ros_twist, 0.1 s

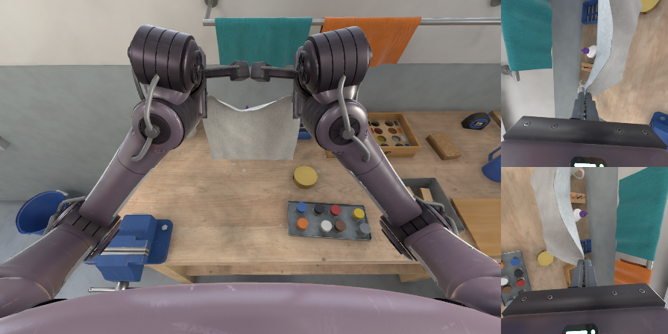R 523 -101 370, 64 0 -77, 77 0 64, 2. L 523 103 371, 64 1 -77, -77 0 -64, 2. Base. Head 0 56. Camera 127 0 689, 56 0 -83, 0 -100 0

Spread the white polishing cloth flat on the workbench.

right_twist: {linear: {x: 0.027, y: 0.006, z: -0.024}, angular: {x: 0.00, y: 0.00, z: 0.00}}
right_gripper: {position: 0.000}
left_twist: {linear: {x: 0.027, y: 0.006, z: -0.024}, angular: {x: 0.00, y: 0.00, z: 0.00}}
left_gripper: {position: 0.000}
cmd_vel: {linear: {x: 0.000, y: 0.000}, angular: {z: 0.00}}
head: {pan: 0.00, tilt: 0.00}
